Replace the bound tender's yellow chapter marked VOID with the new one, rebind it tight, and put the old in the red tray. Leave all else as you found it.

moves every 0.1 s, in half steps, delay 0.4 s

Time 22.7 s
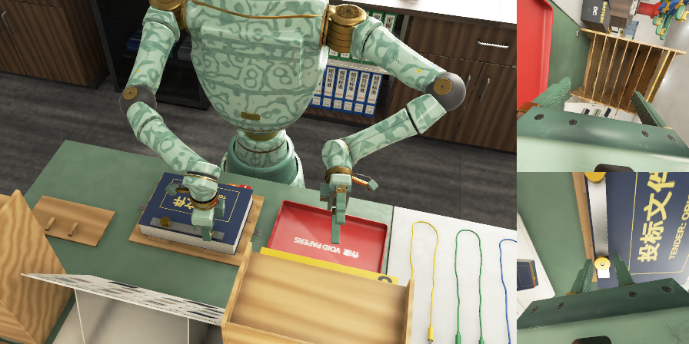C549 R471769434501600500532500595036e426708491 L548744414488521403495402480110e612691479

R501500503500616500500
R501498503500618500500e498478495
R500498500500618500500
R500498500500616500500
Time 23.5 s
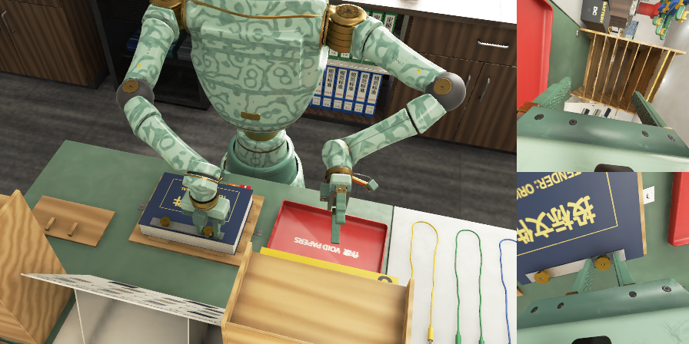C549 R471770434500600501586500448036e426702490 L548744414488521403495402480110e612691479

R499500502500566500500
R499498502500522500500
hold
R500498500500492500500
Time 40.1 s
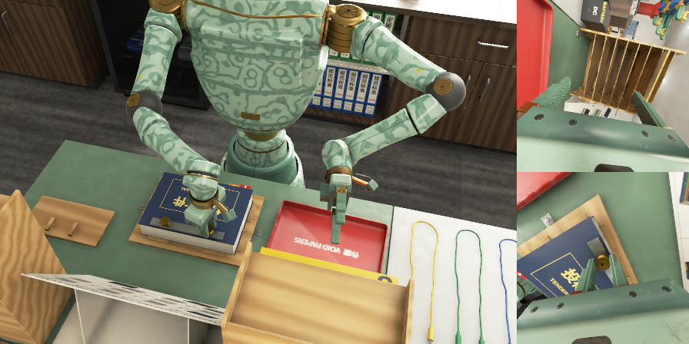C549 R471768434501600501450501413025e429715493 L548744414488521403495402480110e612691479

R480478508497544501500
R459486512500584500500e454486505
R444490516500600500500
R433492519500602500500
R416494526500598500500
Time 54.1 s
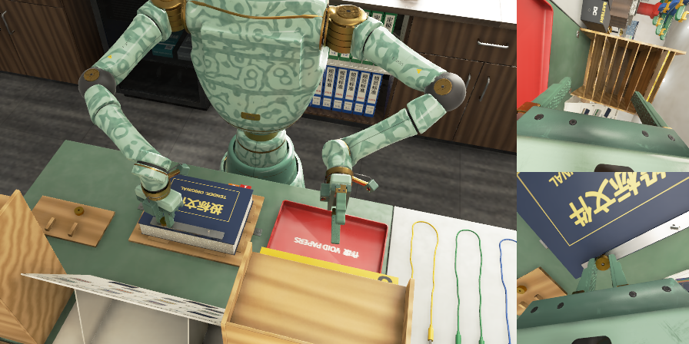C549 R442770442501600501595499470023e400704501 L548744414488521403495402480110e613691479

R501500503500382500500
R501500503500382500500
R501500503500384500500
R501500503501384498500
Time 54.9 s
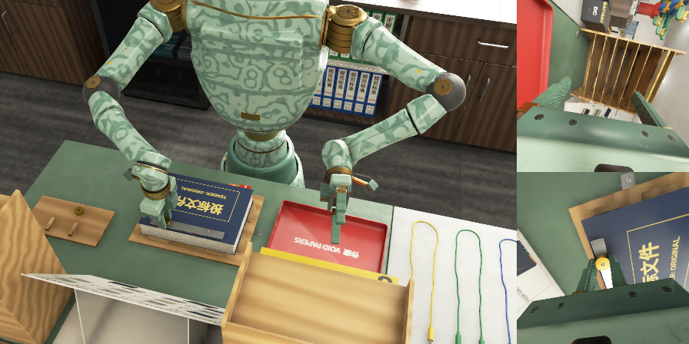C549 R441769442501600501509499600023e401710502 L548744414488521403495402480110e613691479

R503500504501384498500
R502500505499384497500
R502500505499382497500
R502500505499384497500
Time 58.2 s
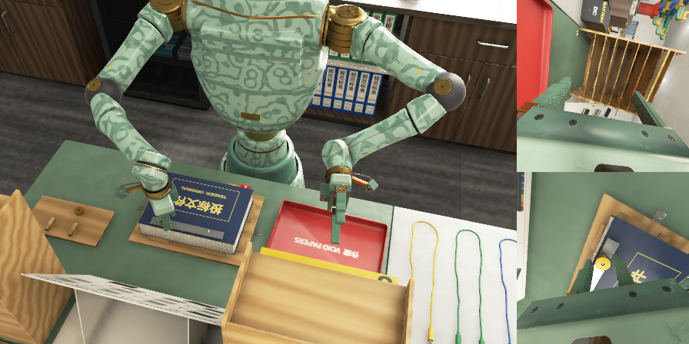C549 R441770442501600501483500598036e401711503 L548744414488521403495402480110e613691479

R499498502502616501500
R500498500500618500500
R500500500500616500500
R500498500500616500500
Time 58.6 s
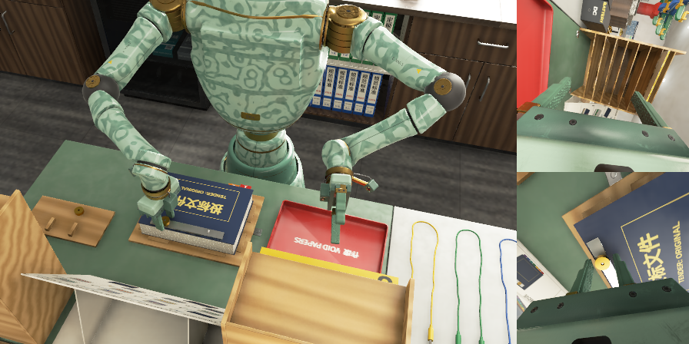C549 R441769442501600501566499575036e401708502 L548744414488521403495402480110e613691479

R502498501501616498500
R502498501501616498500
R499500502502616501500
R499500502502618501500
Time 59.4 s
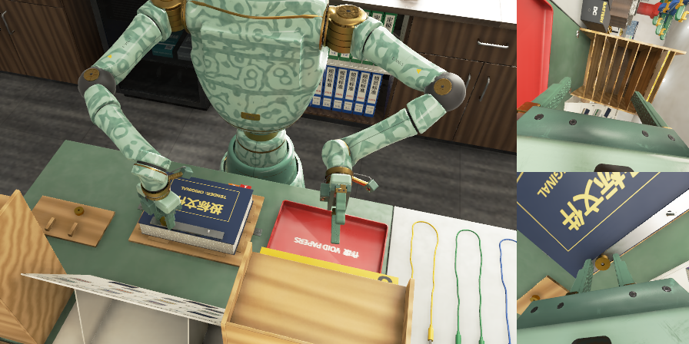C549 R442770442501600501559500419036e400701500 L548744414488521403495402480110e613691479

R500498500500524500500
hold
R500498500500490500500
R500498500500448500500
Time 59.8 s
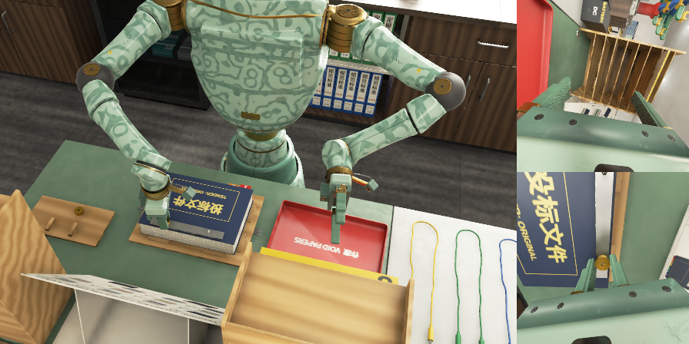C549 R441770442502600501490501401024e400697500 L548744414488521403495402480110e612691479

R500498500498406499500
R502498501498388499500
R501498503498384499500
R501498503498382499500
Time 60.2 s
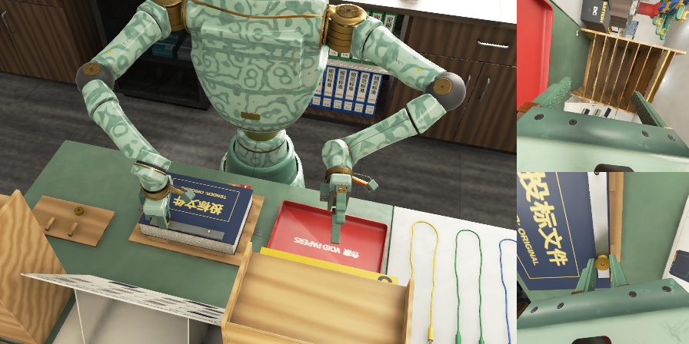C549 R442770442502600501505501400024e400698500 L548744414488521403495402480110e612691479

R501498503498384499500
R501498503498384499500
R501498503498382499500
R501498503498384499500
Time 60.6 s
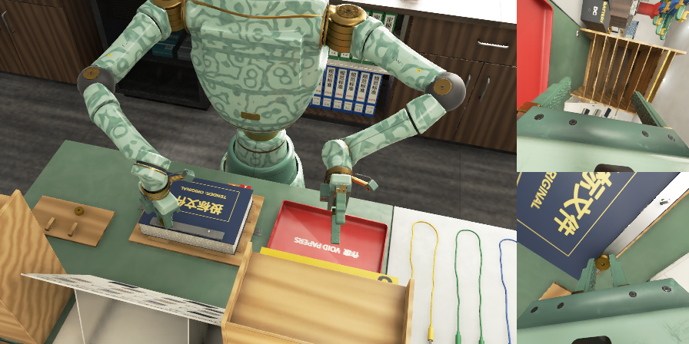C549 R442769442502600501580499440024e400702501 L548744414488521403495402480110e612691479

R501498503500384500500
R501498503500384500500
R501498503500384500500
R501498503498384499500
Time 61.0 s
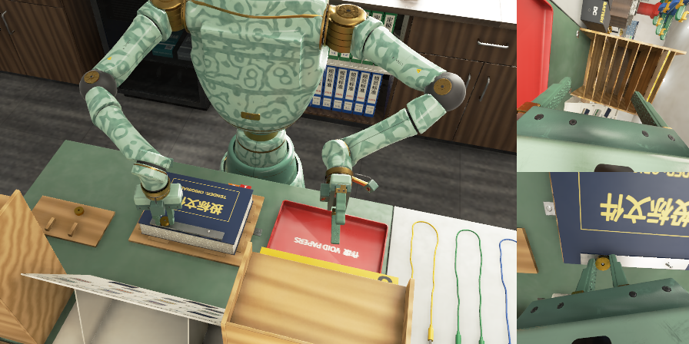C549 R441769442501600500597499525024e400706502 L548744414488521403495402480110e612691479

R501498503498382499500
R501498503500382500500
R501498503500384500500
R501498503500384500500
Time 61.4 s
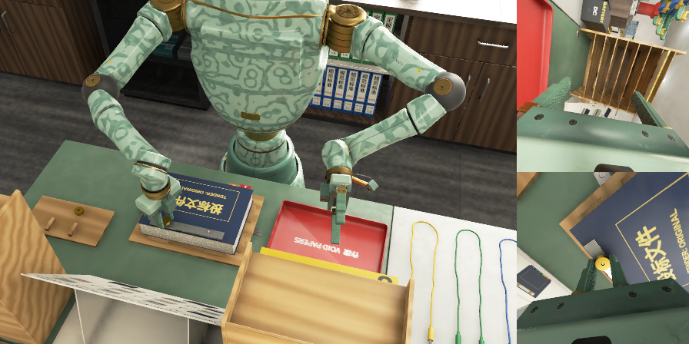C549 R441769442501600500542499591024e401709502 L548744414488521403495402480110e612691479

R501498503500384500500
R501498503498382499500
R503498504498382499500
R503498504498384499500
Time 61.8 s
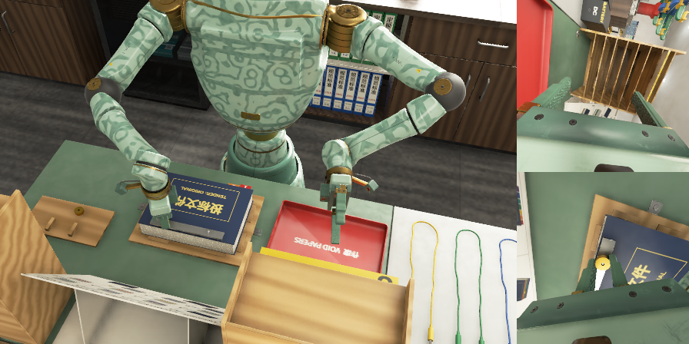C549 R441769442501600501455500589024e402712503 L548744414488521403495402480110e612691479

R503498504501384498500
R501498503501384498500
R501498503498382499500
R501498503498384499500
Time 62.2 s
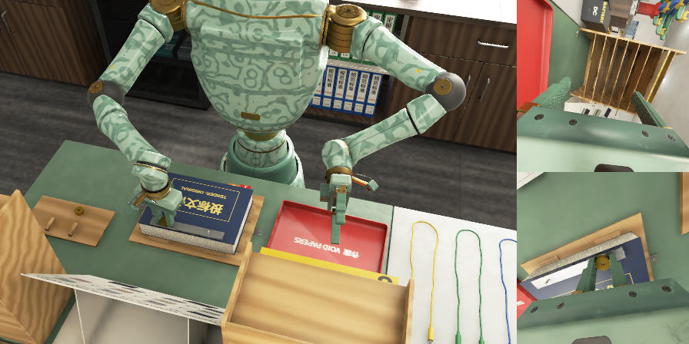C549 R441769442501600500402501521024e403715504 L548744414488521403495402480110e612691479

R503498504499392497500
R504498502501432498500
hold
hold
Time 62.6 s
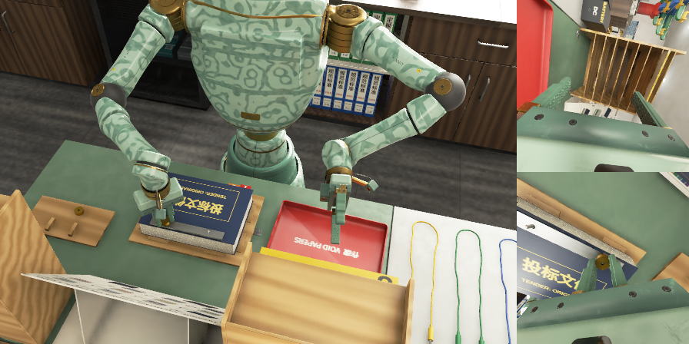C549 R441769442501600500422501437023e404717504 L548744414488521403495402480110e612691479

R503498504501500498500
hold
R503498504501500498513
hold
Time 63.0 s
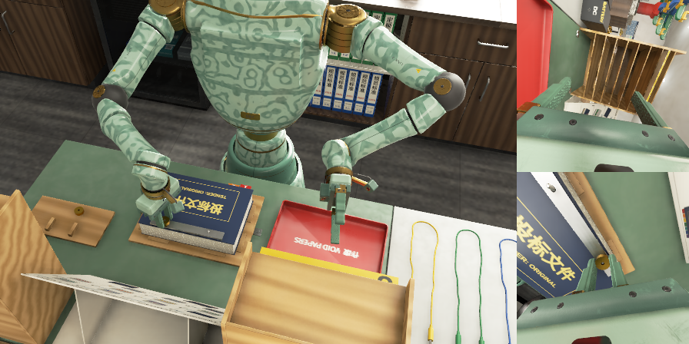C549 R441769442501600501445501416023e404718504 L548744414488521403495402480110e612691479

hold
R500500500500502500500
R500500500500510500500
R499500502500550500500
R499498502500594500500
R500498500500614500500
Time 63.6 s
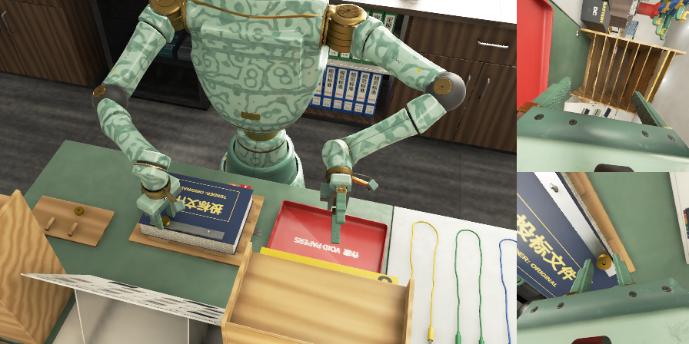C549 R442769442502600501445501416036e404718504 L548744414488521403495402480110e612691479

R500500500502616501500
R500500500502616501500
R500498500500616500500
R502498501500616500500
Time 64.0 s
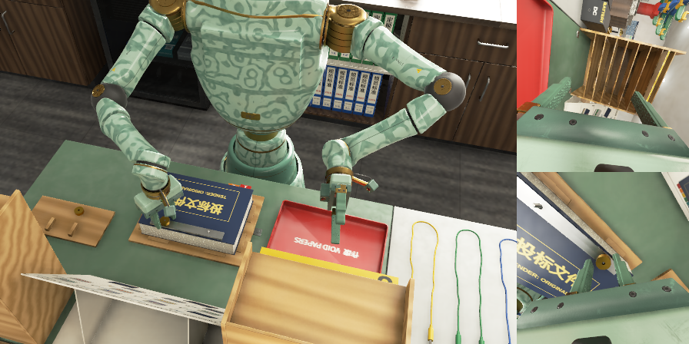C549 R442769442502600500412502452036e403716504 L548744414488521403495402480110e612691479

R499498502502616501500
R499498502502618501500
R500498500502618501500
R500500500500616500500
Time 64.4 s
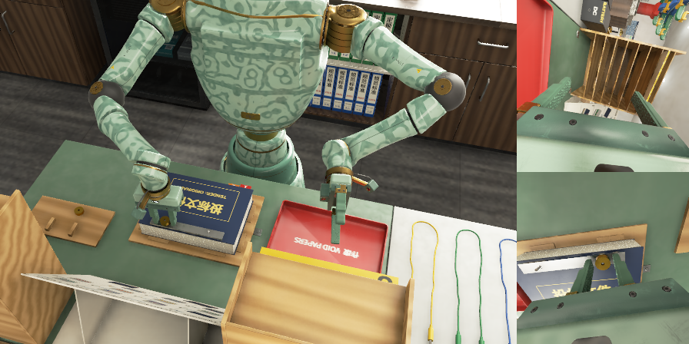C549 R442769442502600500408502538036e402714504 L548744414488521403495402480110e612691479

R500498500500616500500
R500498500502616501500
R500498500502616501500
R502500501500616500500
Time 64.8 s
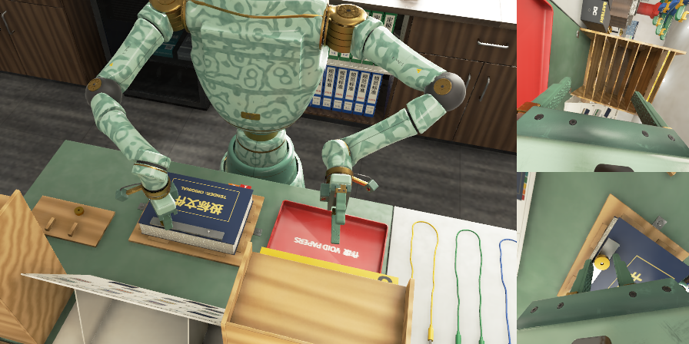C549 R442769442502600501472500596036e401711503 L548744414488521403495402480110e612691479

R501500503500616500500
R499498502502616501500
R500498500502616501500
R500498500500616500500
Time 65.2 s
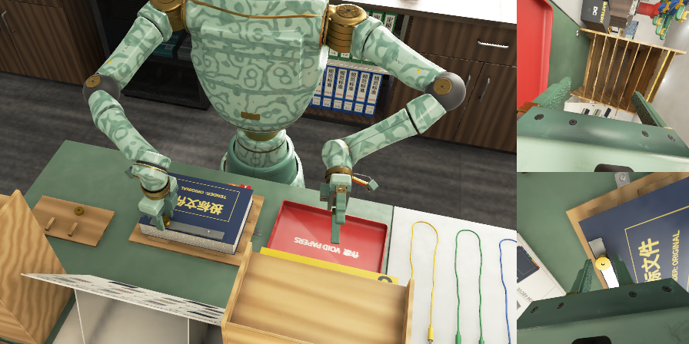C549 R442769442501600500557499582036e401708502 L548744414488521403495402480110e612691479

R499498502501616498500
R500498500501616498500
R500498500500616500500
R502500501502618501500
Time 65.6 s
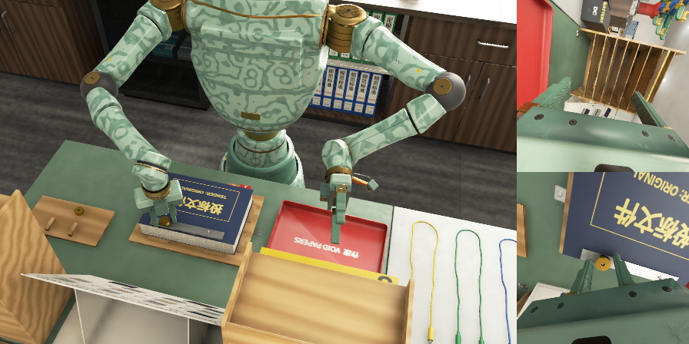C549 R442769442501600501600499507036e400705501 L548744414488521403495402480110e612691479

R500498500502618501500
R500498500500616500500e498476495
R500498500500608500464
R499500502500566500500
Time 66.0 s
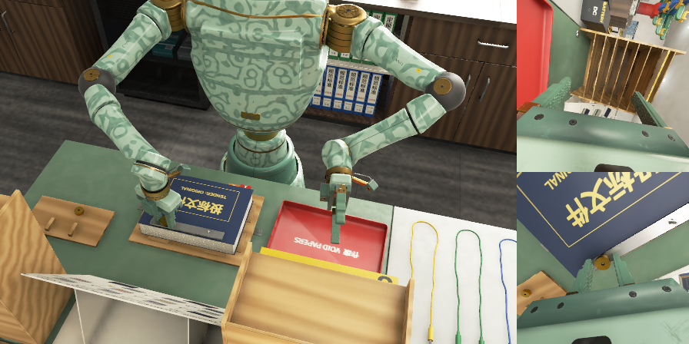C549 R442769442501600501568499427036e400701500 L548744414488521403495402480110e612691479

R501500503500522500500
hold
R500498500500492500500
R500498500500450500500
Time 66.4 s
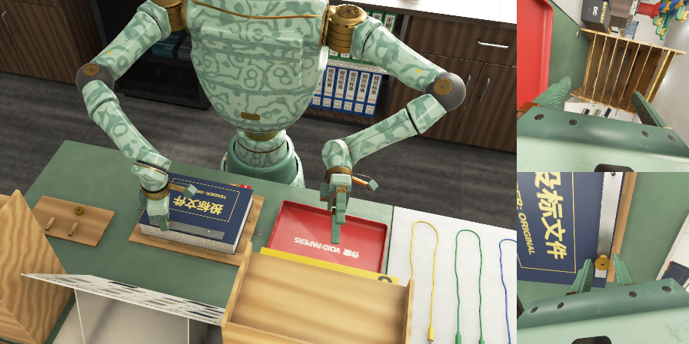C549 R441769442501600501493501400025e400697499 L548744414488521403495402480110e613691479

R501498503498406499500
R501498503498388499500
R501498503500384500500
R501498503498384499500
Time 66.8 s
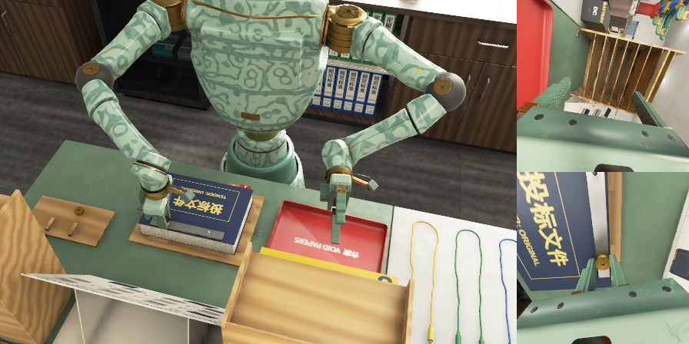C549 R441769442501600501496501400025e400698500 L548744414488521403495402480110e613691479

R501498503498382499500
R501500503498382499500
R501500503500384500500
R501500503500384500500
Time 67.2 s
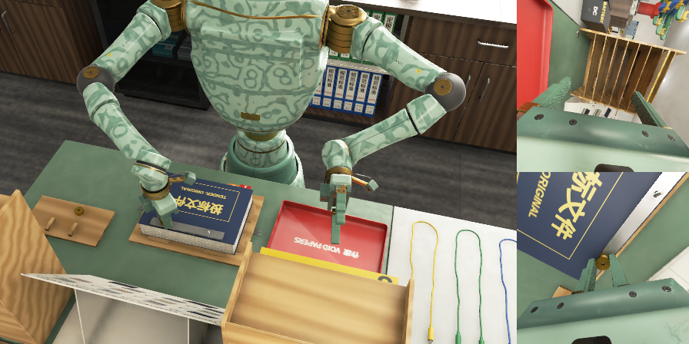C549 R441769442501600501573500431025e400702501 L548744414488521403495402480110e613691479

R501500503501382498500
R501500503501382498500
R501500503498384499500
R500500504498384499500
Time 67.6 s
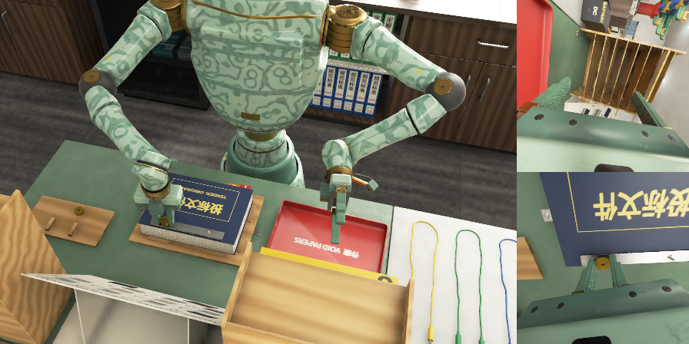C549 R442769442501600501599499513025e400705501 L548744414488521403495402480110e613691479

R500500504501384498500
R500500504500384500500
R500500504500384500500
R501500503500384500500
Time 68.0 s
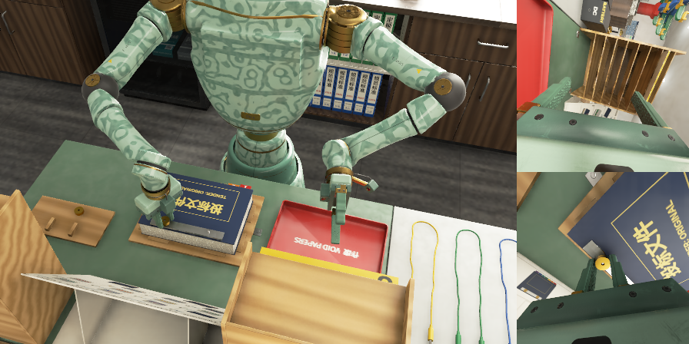C549 R441769442501600500551499586025e401709502 L548744414488521403495402480110e613691479

R501500503498382499500
R501500503498382499500
R500500504500384500500
R500500504501384498500
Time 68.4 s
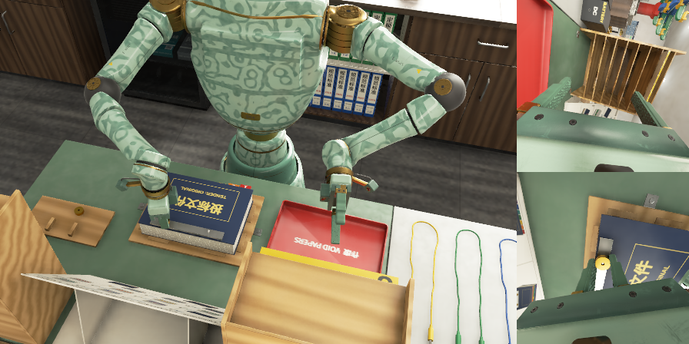C549 R441769442501600501466500594025e402712503 L548744414488521403495402480110e613691479

R500500504499384497500
R500500504499384497500
R500500504500384500500
R500500504500384500500
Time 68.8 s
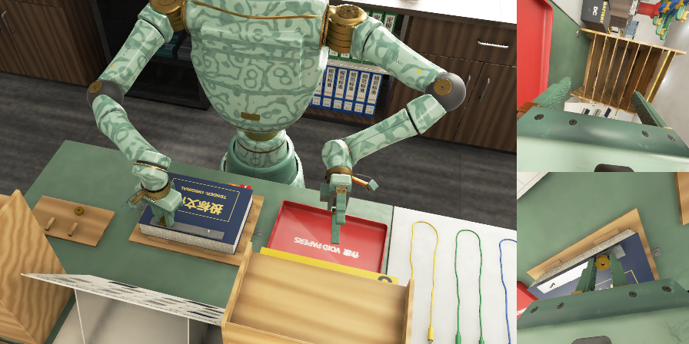C549 R441769442501600501405501532025e402715503 L548744414488521403495402480110e613691479

R500500504501392498500
R500500504501432498500
R500500504500476500500
hold
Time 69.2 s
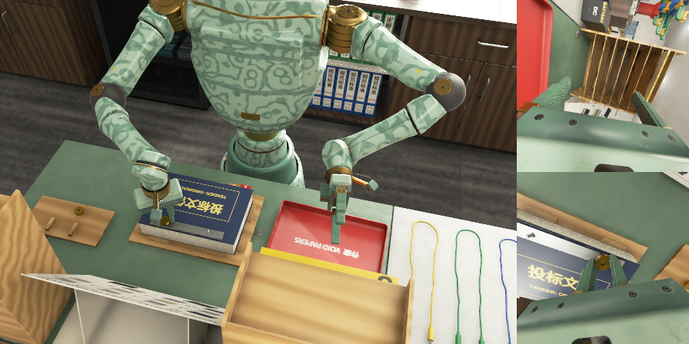C549 R441769442501600500416501446025e403717504 L548744414488521403495402480110e613691479

hold
R500500504501502498511
hold
hold
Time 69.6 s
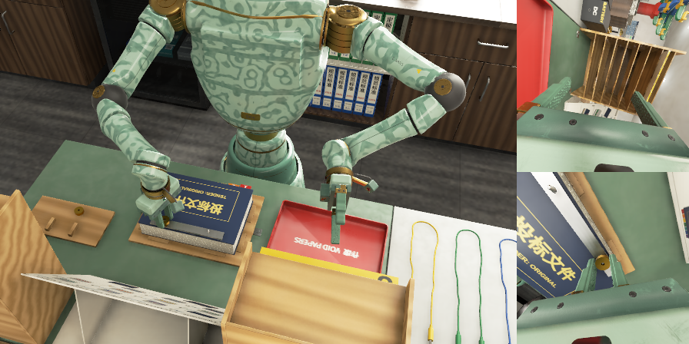C549 R441769442501600500445501416025e404718504 L548744414488521403495402480110e613691479

hold
R500498500502526501500
R500498500502574501500
R502498501499606502500
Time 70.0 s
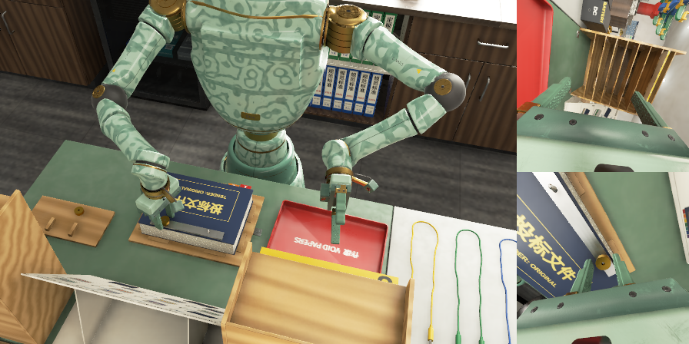C549 R441769442502600500445501417036e404718505 L548744414488521403495402480110e613691479

R500498500499616502500
R500500500500618500500
R500500500500616500500
R500498500502616501500
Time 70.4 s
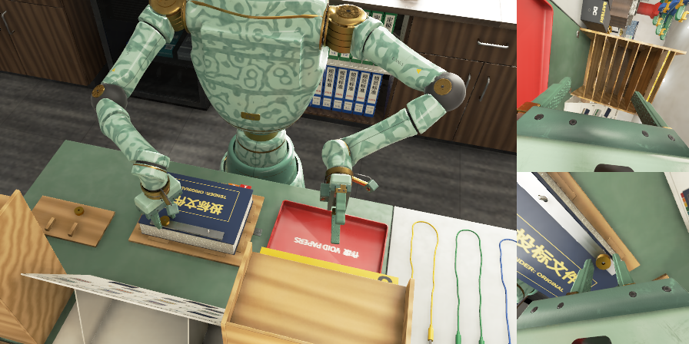C549 R441769442502600501418502442036e403717504 L548744414488521403495402480110e613691479

R499498502502616501500
R500498500500616500500
R500498500500616500500
R499500502502616501500
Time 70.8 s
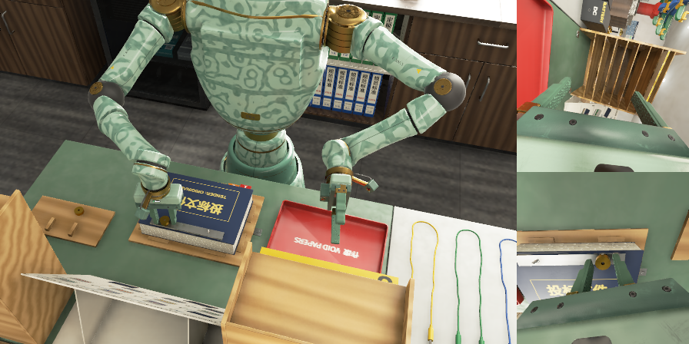C549 R442769442501600500404501527036e402714503 L548744414488521403495402480110e613691479

R500498500500616500500
R500498500500618500500
R502498501502616501500
R502500501503616499500
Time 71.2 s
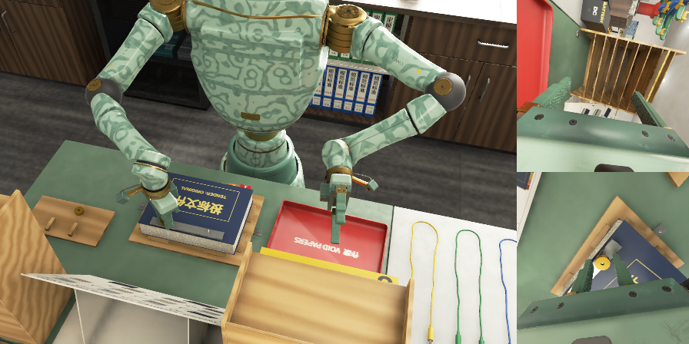C549 R441769442501600500461500592036e401711503 L548744414488521403495402480110e613691479

R500500500500616500500
R497498501500616500500
R499498502500616500500
R502498501502616501500
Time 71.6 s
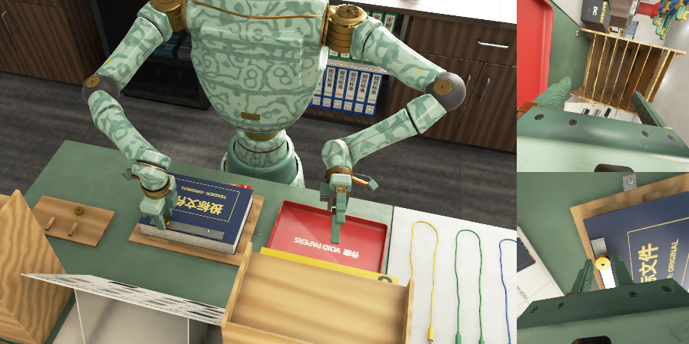C549 R442769442501600501548499588036e401708502 L548744414488521403495402480110e613691479

R502498501502618501500
R500498500500618500500
R500498500500616500500
R500500500501588498464
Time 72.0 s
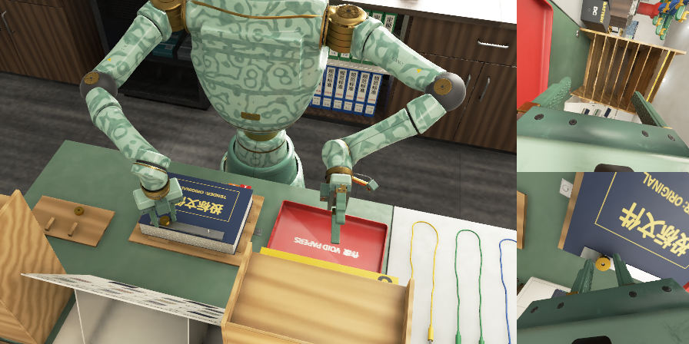C549 R441769442501600500598499518036e400705501 L548744414488521403495402480110e613691479

R500500500500542500500
hold
R502498501500500500500
R501498503500472500500
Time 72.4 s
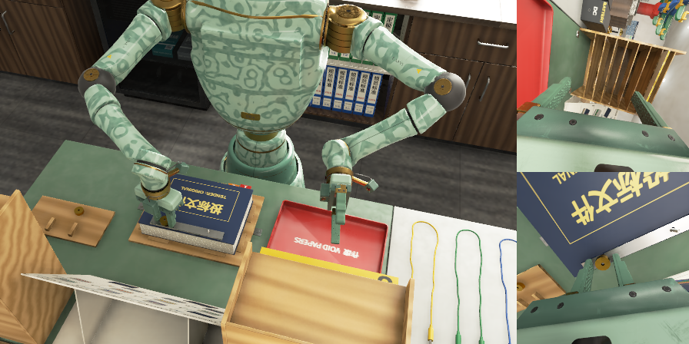C549 R441769442501600501577500437036e400702500 L548744414488521403495402480110e613691479

R501498503498426499500
R501498503498394499500
R501498503500384500500
R501498503500382500500
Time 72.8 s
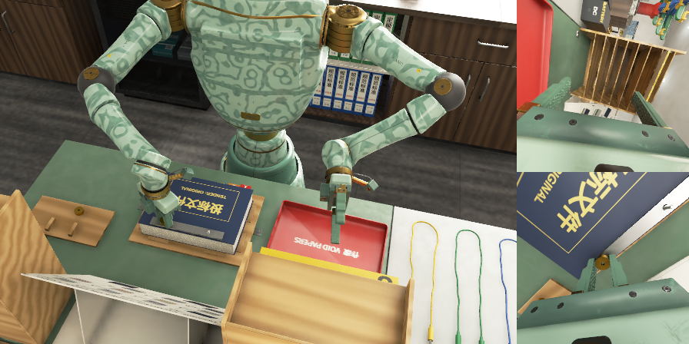C549 R441769442501600501572500431025e400702501 L548744414488521403495402480110e613691479

R501498503501382498500
R501498503501382498500
R501498503498384499500
R501498503498384499500
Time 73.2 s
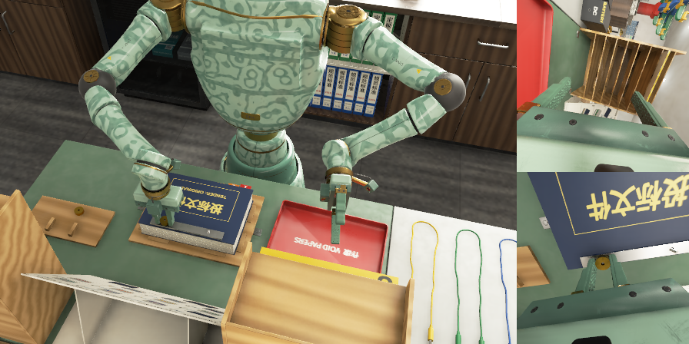C549 R441769442501600500600499502025e400705501 L548744414488521403495402480110e613691479

R501498503501384498500
R500498504500384500500
R500498504498384499500
R501498503500384500500
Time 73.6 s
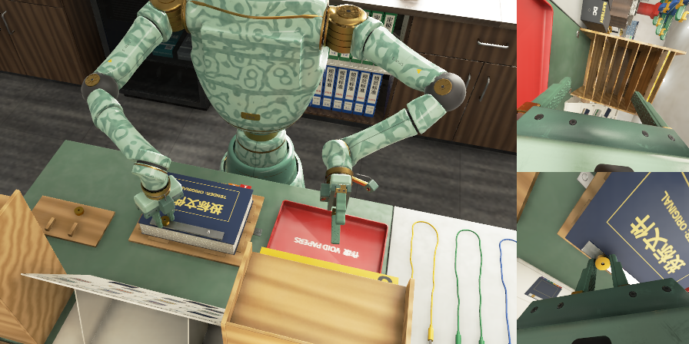C549 R442769442501600500561499580025e401709502 L548744414488521403495402480110e613691479

R501498503500384500500
R501498503498382499500
R499498502498382499500
R499500502500384500500
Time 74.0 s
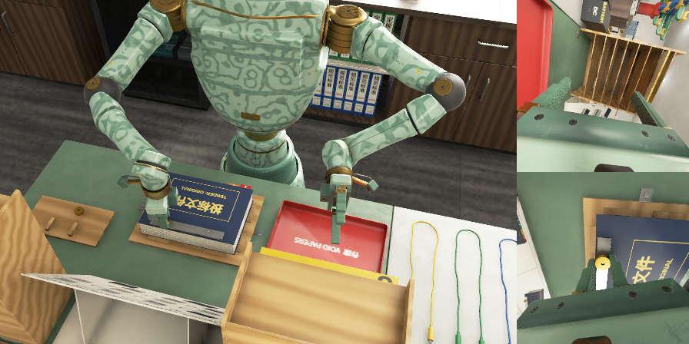C549 R442769442501600501476500597025e401712503 L548744414488521403495402480110e613691479

R499500502500384500500
R501500503498384499500
R501498503498384499500
R501498503500384500500
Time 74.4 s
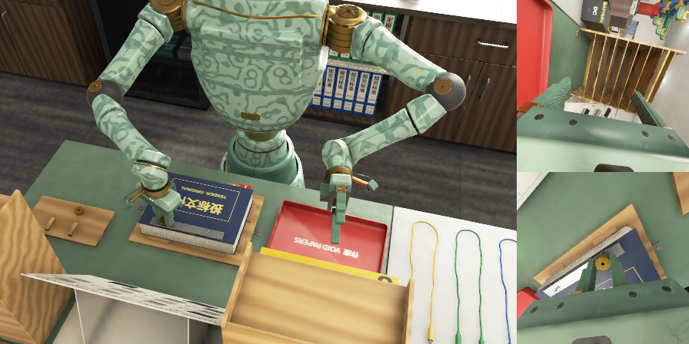C549 R441769442501600500409501542025e402715504 L548744414488521403495402480110e613691479

R501500503500384500500
R501496503501410498500
R501490503501458498500
R501490503500490500500
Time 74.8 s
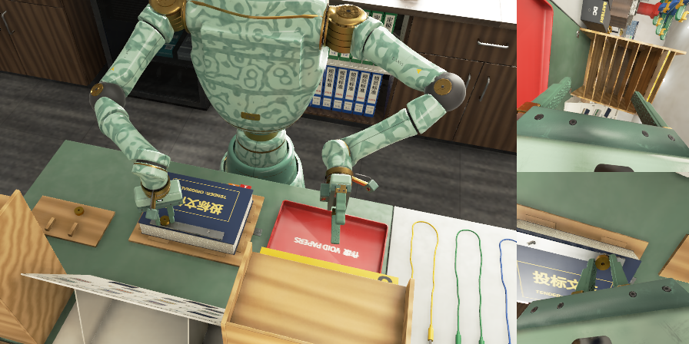C549 R441769442501600500410501455025e403717504 L548744414488521403495402480110e613691479

R501492503
R501496503
hold
hold
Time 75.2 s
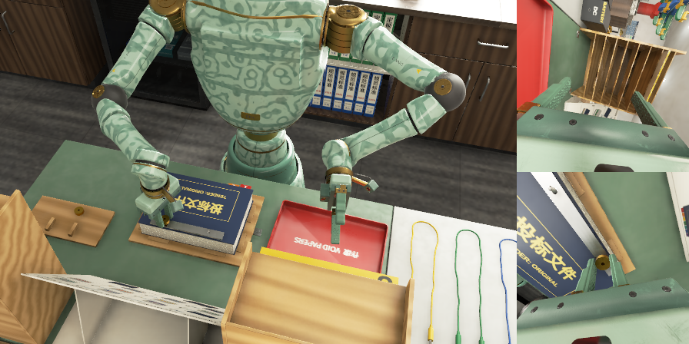C549 R441768442502600500445501417025e404718504 L548744414488521403495402480110e613691479

R501486503499500502500
R495474504501508503500
R472474510501546503500
R449484516500588500500
R438490519498604499500
